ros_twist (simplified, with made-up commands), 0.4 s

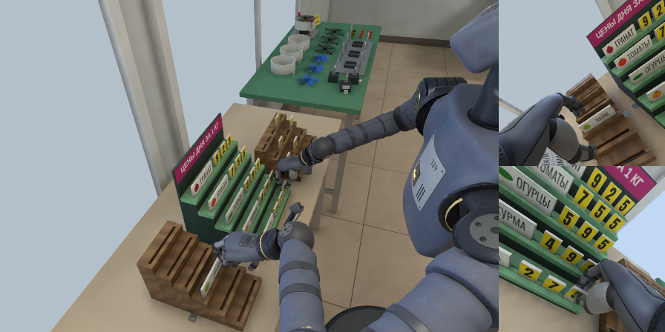R 452 -316 868, 8 3 -100, 98 -19 7, 1, tips 15 39 124, 24 54 125, 6 56 125, -10 43 56, -22 42 50. L 507 118 1005, 24 -4 -97, -96 12 -24, 63, tips 15 -8 124, 23 -85 125, 7 -86 125, -10 -40 66, -21 -39 59. Base. Camera 333 587 1729, 20 -74 -64, -97 -23 -4

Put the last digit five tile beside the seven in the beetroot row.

right_twist: {linear: {x: -0.002, y: 0.000, z: -0.021}, angular: {x: 0.00, y: 0.00, z: 0.00}}
right_gripper: {position: 0.000}
right_thumb: {thumb_x: 0.000, thumb_y: 0.000, thumb_z: 0.000}
right_index: {index_x: 0.000, index_y: 0.000, index_z: 0.000}
right_middle: {middle_x: 0.000, middle_y: 0.000, middle_z: 0.000}
right_ring: {ring_x: 0.000, ring_y: 0.000, ring_z: 0.000}
right_little: {little_x: 0.000, little_y: 0.000, little_z: 0.000}
left_twist: {linear: {x: 0.000, y: 0.000, z: 0.000}, angular: {x: 0.00, y: 0.00, z: 0.00}}
left_gripper: {position: 0.063}
left_thumb: {thumb_x: 0.000, thumb_y: 0.000, thumb_z: 0.000}
left_index: {index_x: 0.000, index_y: 0.000, index_z: 0.000}
left_middle: {middle_x: 0.000, middle_y: 0.000, middle_z: 0.000}
left_ring: {ring_x: 0.000, ring_y: 0.000, ring_z: 0.000}
left_little: {little_x: 0.000, little_y: 0.000, little_z: 0.000}
cmd_vel: {linear: {x: 0.000, y: 0.000}, angular: {z: 0.000}}
